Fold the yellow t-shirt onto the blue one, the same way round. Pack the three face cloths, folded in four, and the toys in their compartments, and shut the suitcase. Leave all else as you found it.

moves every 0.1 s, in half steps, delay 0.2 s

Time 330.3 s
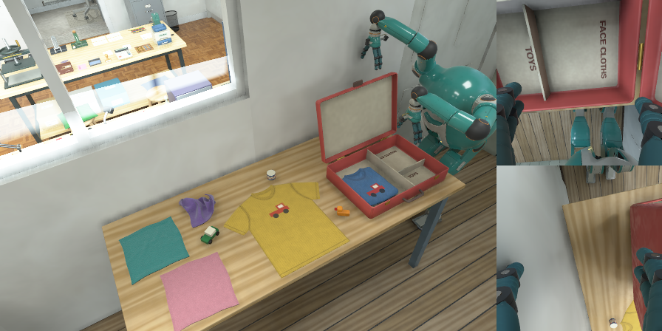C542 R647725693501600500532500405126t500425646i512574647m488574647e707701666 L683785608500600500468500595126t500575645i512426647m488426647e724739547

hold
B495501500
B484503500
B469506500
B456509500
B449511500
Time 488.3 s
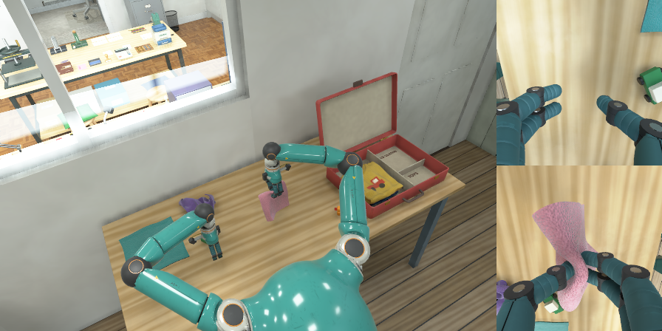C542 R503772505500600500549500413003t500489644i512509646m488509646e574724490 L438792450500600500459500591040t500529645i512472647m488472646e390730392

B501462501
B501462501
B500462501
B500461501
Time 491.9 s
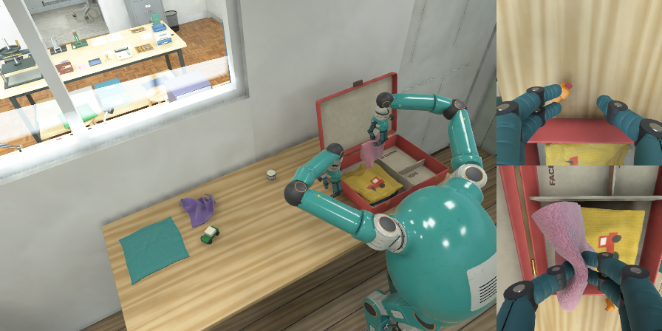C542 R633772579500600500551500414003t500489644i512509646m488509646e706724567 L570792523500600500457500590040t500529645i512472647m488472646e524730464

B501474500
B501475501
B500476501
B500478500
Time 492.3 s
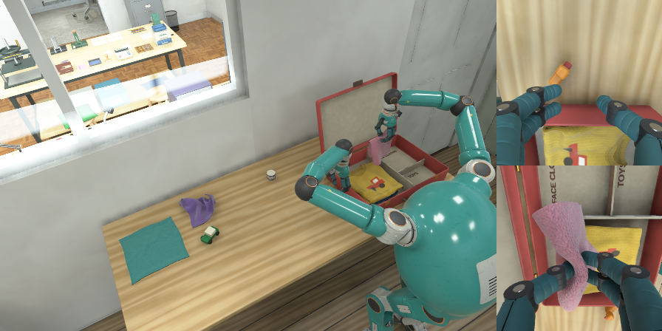C542 R642772585500600500551500414003t500489644i512509646m488509646e716724573 L579792529500600500457500590040t500529645i512472647m488472646e534730470

B500479500
B500480501
B500481501
B500482500
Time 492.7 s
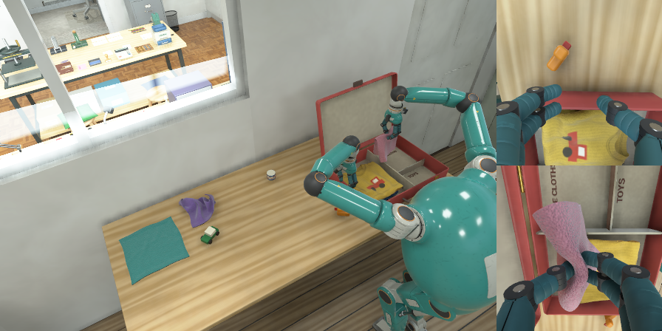C542 R650772589500600500551500414003t500489644i512509646m488509646e722724576 L587792533500600500457500590040t500529645i512472647m488472646e540730473

B501484500
B501485500
B500486500
B500487500
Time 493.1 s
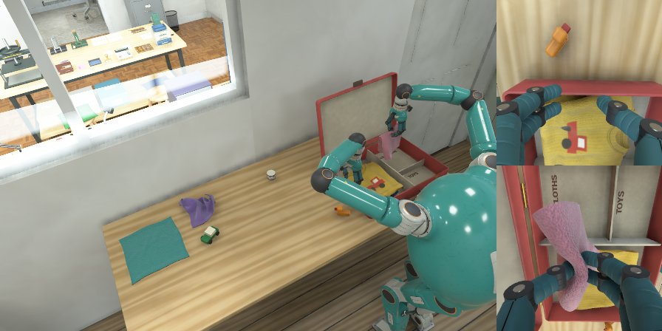C542 R656772592500600500551500414003t500489644i512509646m488509646e729724580 L593792537500600500457500590040t500529645i512472647m488472646e547730477

B500489501
B500490501
B500492500
B500493500
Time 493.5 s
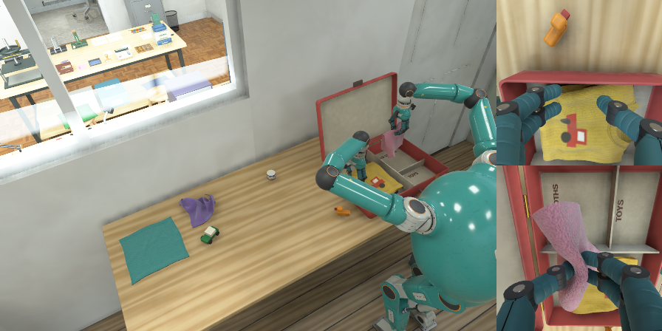C542 R661772595500600500551500414003t500489644i512509646m488509646e734724583 L598792539500600500457500590040t500529645i512472647m488472646e552730480

B500494500
B500496500
B500497500
hold
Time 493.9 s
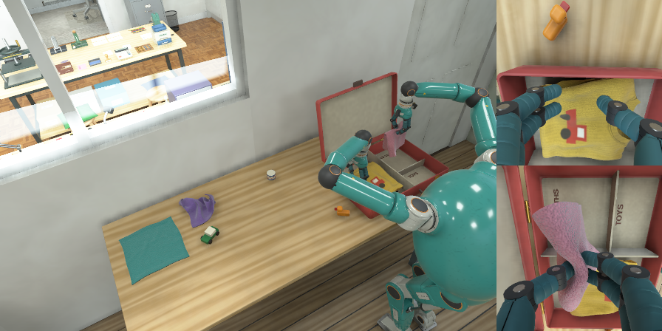C542 R663772597500600500551500414003t500489644i512509646m488509646e737724585 L601792541500600500457500590040t500529645i512472647m488472646e555730482

hold
hold
hold
hold
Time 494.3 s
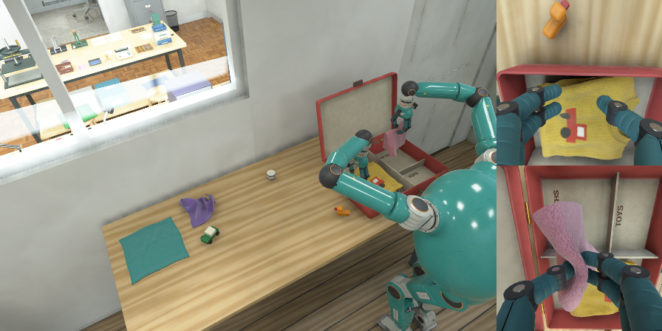C542 R664772597500600500551500414003t500489644i512509646m488509646e737724585 L601792541500600500457500590040t500529645i512472647m488472646e556730482

hold
hold
hold
hold
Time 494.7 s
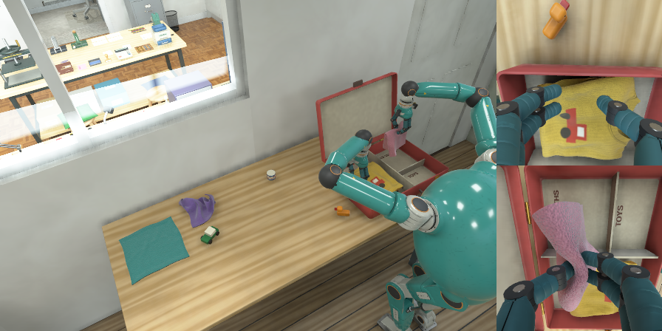C542 R664772597500600500551500414003t500489644i512509646m488509646e737724585 L601792541500600500457500590040t500529645i512472647m488472646e556730482

hold
hold
hold
hold
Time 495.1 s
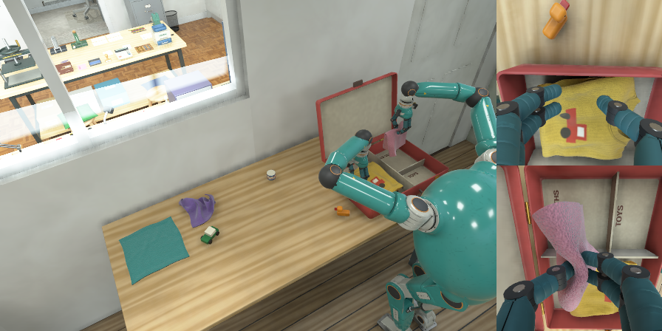C542 R664772597500600500551500414003t500489644i512509646m488509646e737724585 L601792541500600500457500590040t500529645i512472647m488472646e556730482

hold
R505508514
R508516528500502500500
R510520531
R510520529500502500500
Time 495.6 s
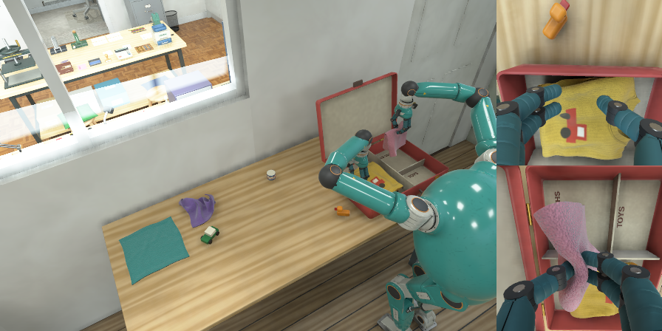C542 R664773599500600500551500414003t500489644i512509646m488509646e737724586 L601792541500600500457500590040t500529645i512472647m488472646e556730482

R508520528
R506522526500502500500
R506524524
R503524522502502500500
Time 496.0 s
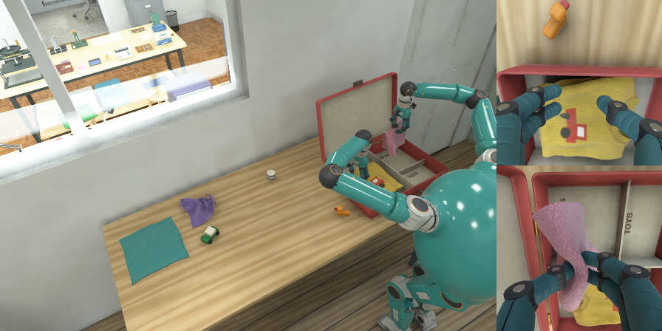C542 R666778606500600500550500413003t500489644i512509646m488509646e738728587 L601792541500600500457500590040t500529645i512472647m488472646e556730482

R503524520502504500500
R501524518
R499526514500502500500
R499528512
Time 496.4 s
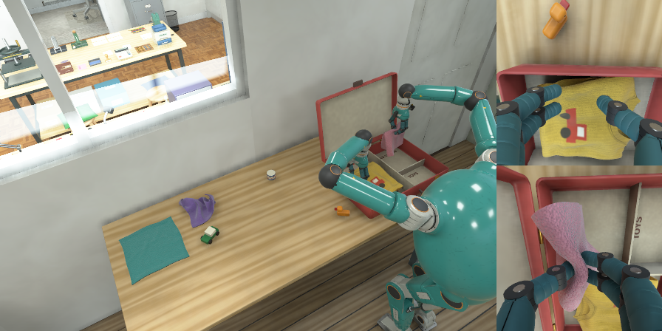C542 R667783610500600500548500413003t500489644i512509646m488509646e738730588 L601792541500600500457500590040t500529645i512472647m488472646e556730482

R497528512
R497530512
R497532510
R497532508
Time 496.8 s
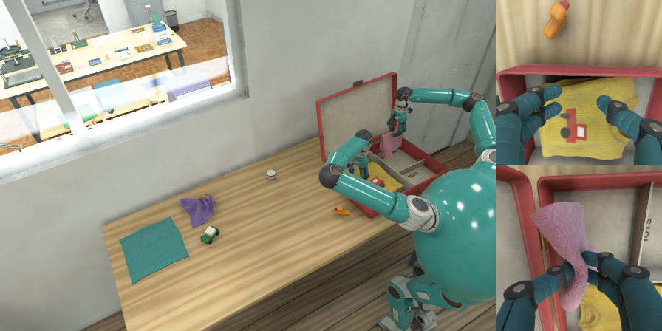C542 R666789613500600500548500412003t500489644i512509646m488509646e738732589 L601792541500600500457500590040t500529645i512472647m488472646e556730482

R496532504
R498530502
R502532498
R506532494
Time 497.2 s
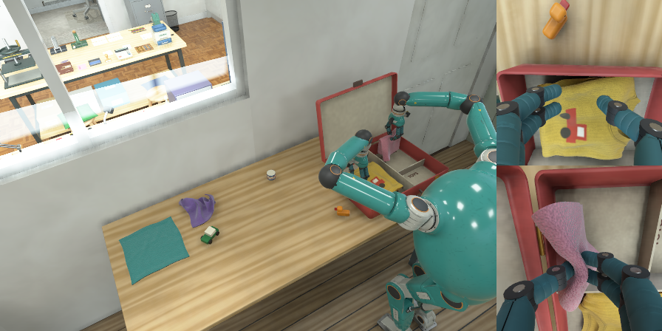C542 R666797614500600500548500412003t500489644i512509646m488509646e737736590 L601792541500600500457500590040t500529645i512472647m488472646e556730482

R507530490e508502499
R507530488
R507528486
R509528483
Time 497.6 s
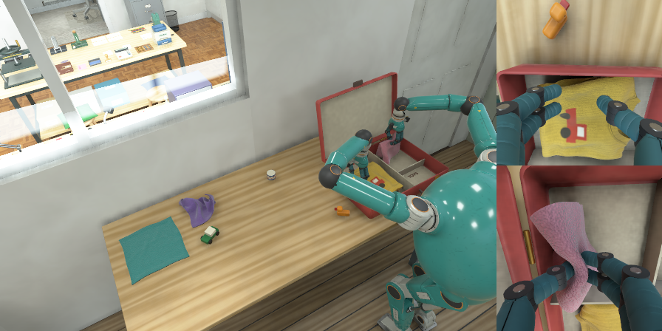C542 R667804613500600500548500412003t500489644i512509646m488509646e738738590 L601792541500600500457500590040t500529645i512472647m488472646e556730482

R509524483
R509522481
R511524479
R513524479
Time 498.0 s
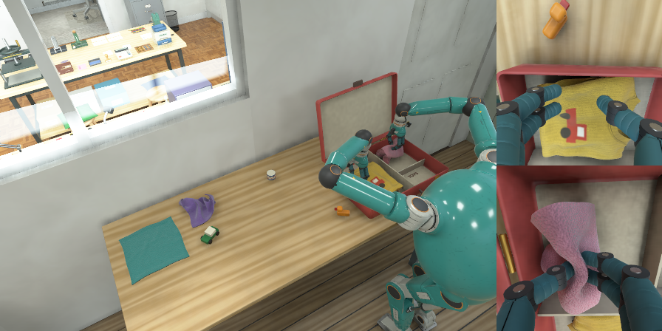C542 R669809609500600500548500412003t500489644i512509646m488509646e740739590 L601792541500600500457500590040t500529645i512472647m488472646e556730482

R513522477
R513520477
R513520477
R513520477
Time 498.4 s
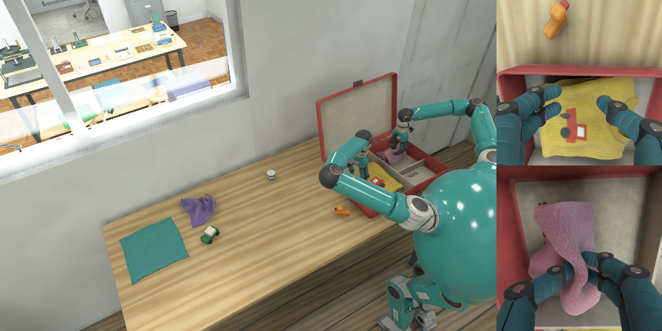C542 R671814604500600500548500412003t500489644i512509646m488509646e743741590 L601792541500600500457500590040t500529645i512472647m488472646e556730482

R513520477
R513518477
R512518475
R512518475
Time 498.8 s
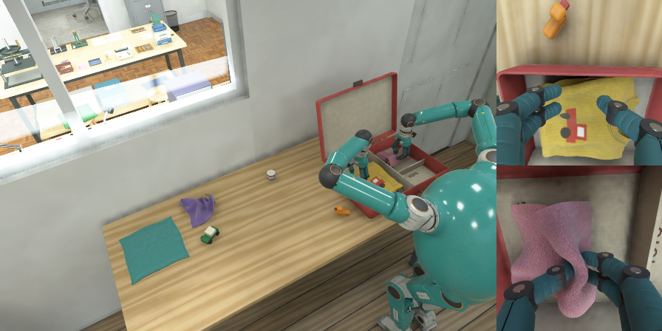C542 R675819598500600500548500412003t500489644i512509646m488509646e747742590 L601792541500600500457500590040t500529645i512472647m488472646e556730482

R514516475
R515514477
R507510486
R502504494
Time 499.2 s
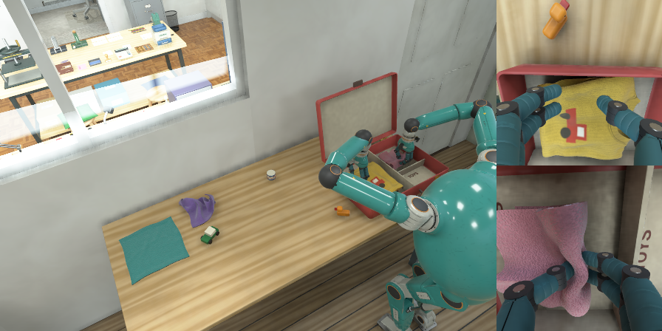C542 R677822593500600500548500412003t500489644i512509646m488509646e749743589 L601792541500600500457500590040t500529645i512472647m488472646e556730482

hold
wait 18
R500498502t500526485i500479489m500480490
R500496502t500515492i500489495m500489495
R500496500t500498499i500504499m500504499
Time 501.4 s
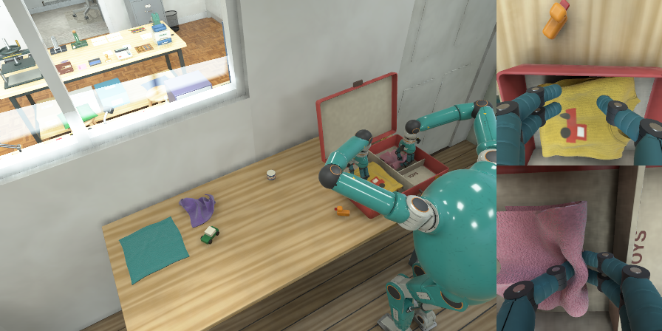C542 R678823592500600500548500412003t500489644i512509646m488509646e750743589 L601792541500600500457500590040t500529645i512472647m488472646e556730482

R500496500t500488501i500512501m500512501
R500494500t500487502i500513501m500513501
R500494500t500488502i500511501m500512501
R500494500t500495501i500504500m500505500
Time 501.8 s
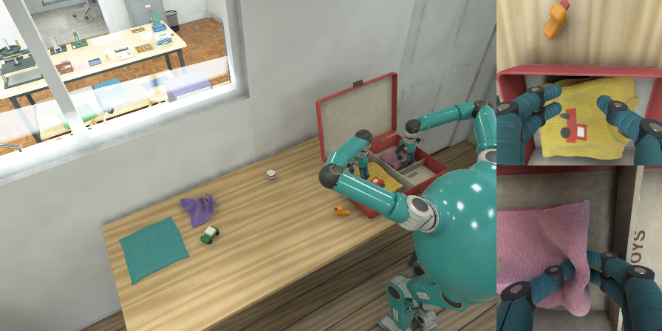C542 R678822592500600500548500412012t500485644i512515646m488514646e750743589 L601792541500600500457500590040t500529645i512472647m488472646e556730482

R500494502t500499500m500501500
Rt500502500i500499500m500498500
Ri500499500
hold
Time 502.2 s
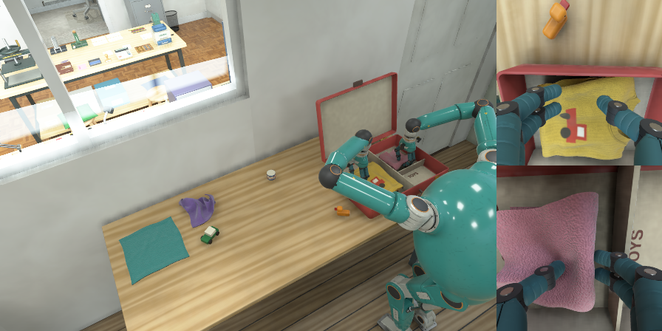C542 R678821592500600500548500412032t500475646i512524647m488524647e750742589 L601792541500600500457500590040t500529645i512472647m488472646e556730482

hold
R500476496500498498500
R502454494e502476494
R502444494e503472492
R500446494e505474492
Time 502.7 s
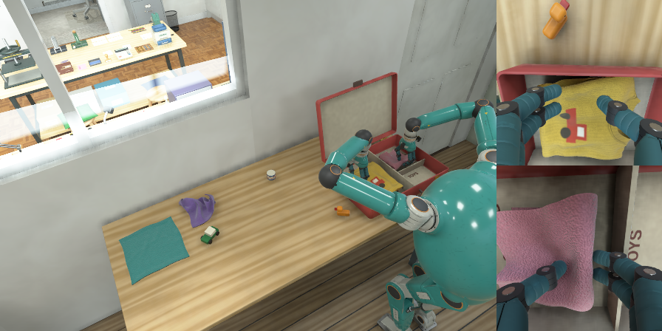C542 R678819592500600500548500412029t500477646i512523647m488522647e750742589 L601792541500600500457500590040t500529645i512472647m488472646e556730482

R499448492
R497446492
R493448490
R491448491
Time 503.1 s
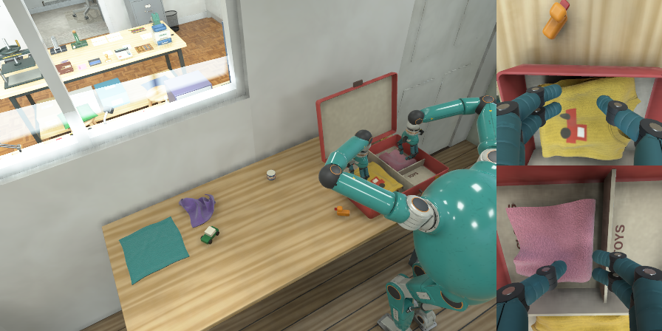C542 R678807591501600500549500413029t500477646i512523647m488522647e752736587 L601793541500600500457500590040t500529645i512472647m488472646e556730482

R489448489
R487448489
R487450487
R485450485
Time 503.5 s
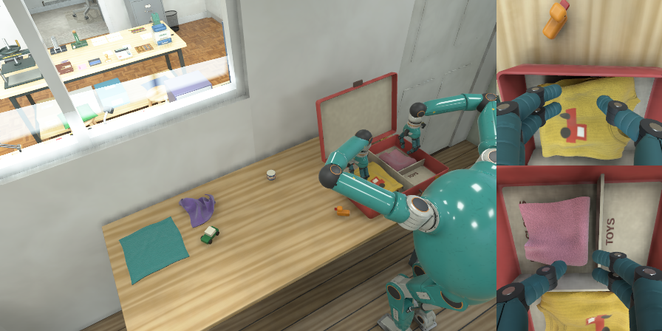C542 R676795589501600500549500413029t500477646i512523647m488522647e751732586 L601792541500600500457500590040t500529645i512472647m488472646e556730482

R481448485e482474495
R481454485e482472493
R489472491e490486497
hold
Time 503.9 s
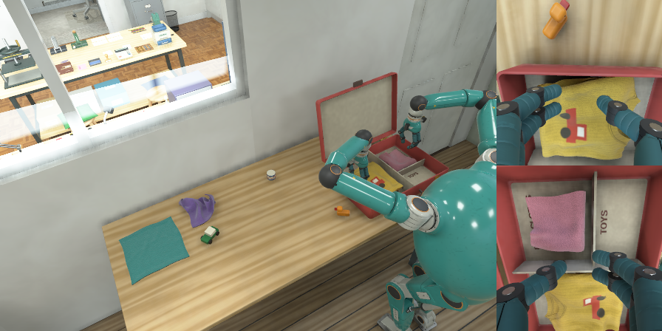C542 R673783586501600500549500413029t500477646i512523647m488522647e747727585 L601792541500600500457500590040t500529645i512472647m488472646e556730482

R500500500
hold
hold
hold
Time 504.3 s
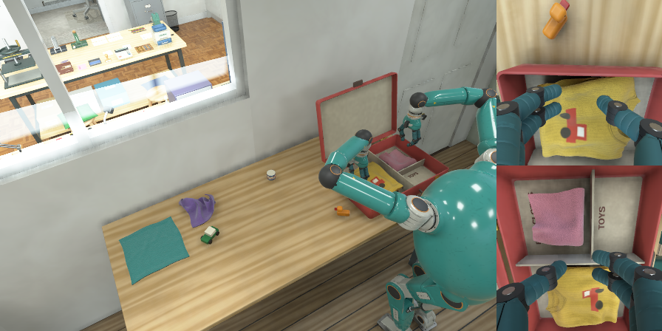C542 R671780584501600500549500413029t500477646i512523647m488522647e746725584 L601792541500600500457500590040t500529645i512472647m488472646e556730482

B500502500
B500503500
B500505500
B500506500
B500507500
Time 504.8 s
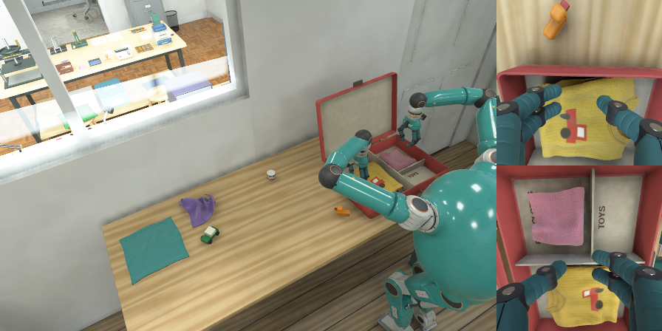C542 R671780584501600500549500413029t500477646i512523647m488522647e745725584 L600792541500600500457500590040t500529645i512472647m488472646e555730482

B500508500
B500510500
B500511500
B500512500
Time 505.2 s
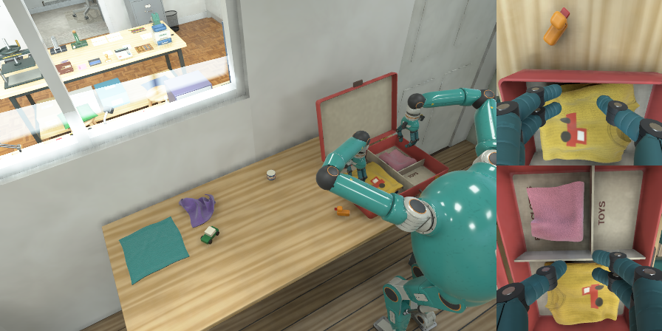C542 R668780582501600500549500413029t500477646i512523647m488522647e743725583 L598792539500600500457500590040t500529645i512472647m488472646e552730480

B501514500
B501515500
B500516500
B500517500
